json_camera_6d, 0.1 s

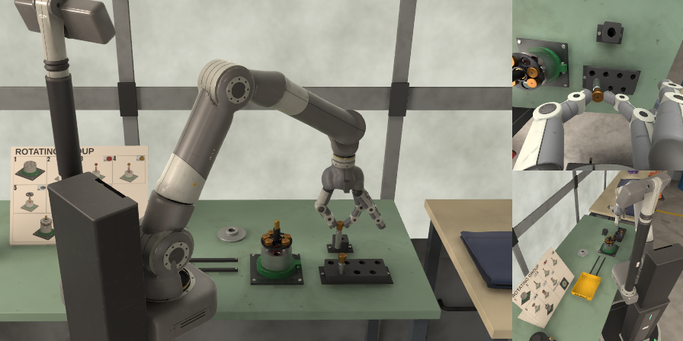R 233 139 1816, 0 90 44, 100 -3 6, 16, tips 0 -21 175, 30 109 170, 0 19 178, -30 108 170. Camera 1088, 1 -90 -44
{"arm": {"position": [0.233, 0.139, 1.816], "rotation": [-0.063, -0.440, 0.896, 0.998, -0.031, 0.055], "gripper": 0.016, "thumb": [0.000, -0.021, 0.175], "index": [0.030, 0.109, 0.170], "middle": [0.000, 0.019, 0.178], "ring": [-0.030, 0.108, 0.170]}}

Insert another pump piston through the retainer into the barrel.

{"arm": {"position": [0.184, 0.123, 1.798], "rotation": [-0.053, -0.437, 0.898, 0.999, -0.026, 0.046], "gripper": 0.002, "thumb": [0.000, -0.004, 0.169], "index": [0.030, 0.103, 0.173], "middle": [0.000, -0.007, 0.167], "ring": [-0.030, 0.104, 0.172]}}
